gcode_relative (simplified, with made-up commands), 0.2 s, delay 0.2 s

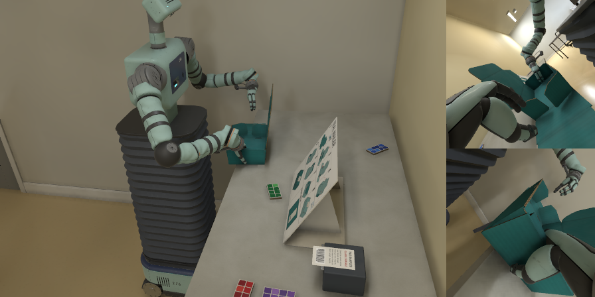R 374 -109 16, 29 1 -96, 1 100 1, 4, tips 12 34 103, 17 49 104, 4 51 104. L 343 255 102, 14 -47 -87, -24 84 -49, 33, tips 12 -17 105, 18 -62 105, 4 -63 105. Base. Camera 687 -1552 922, -24 84 -49, 97 23 -7

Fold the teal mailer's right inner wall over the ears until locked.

T1 G91 G1 X2.8 Y0.3 Z-0.4 A0.4 B-4.6 C0.3 S3.5
T1 M100 (thumb) -2.6 -9.7 3.4
T1 M100 (index) 0.1 5.3 1.2
T1 M100 (middle) 0.0 4.1 0.3
T2 G91 G1 X-0.4 Y0.1 Z0.0 A0.0 B0.0 C0.0 S33.2
